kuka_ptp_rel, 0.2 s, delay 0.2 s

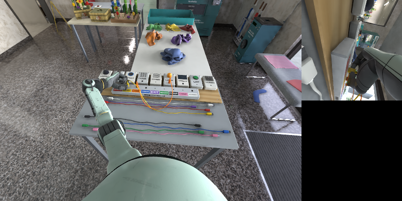R joints -39 45 52 -72 -87 10, 733 229 57, 9 -90 -42, 100 7 6, 1, tips 20 42 128, 24 69 132, 8 54 76, -14 51 68. Torso joints 502. Base. Camera 106 9 677, 63 7 -77, 11 -99 0

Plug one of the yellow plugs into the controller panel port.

PTP_REL {A1 -0.02, A2 0.02, A3 -0.07, A4 -0.02, A5 0.00, A6 0.05}
GRIP(9.6)
SET_thumb({thumb_x -0.1, thumb_y -5.5, thumb_z 0.0})
SET_index({index_x -1.0, index_y 5.8, index_z -1.0})
SET_middle({middle_x 0.0, middle_y -1.0, middle_z 2.9})
SET_ring({ring_x 0.0, ring_y -1.0, ring_z 1.9})
